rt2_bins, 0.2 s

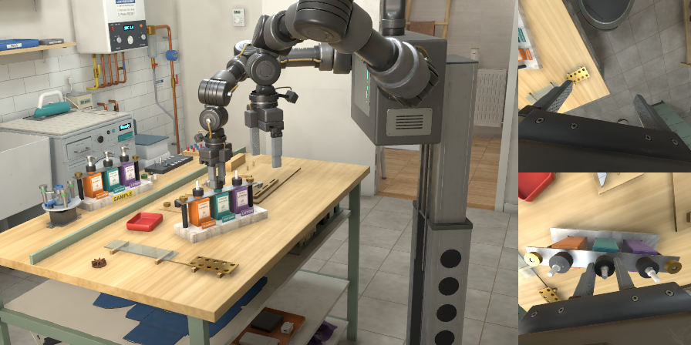R 564 -97 142, 0 0 -100, -58 -82 0, 33. L 420 292 334, 0 0 -100, -39 92 0, 110. Base. Camera 454 1598 709, -1 -95 -30, -100 2 -3

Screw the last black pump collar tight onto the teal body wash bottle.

0 128 128 128 128 128 40 255 128 128 128 128 128 128 0 128 128 128
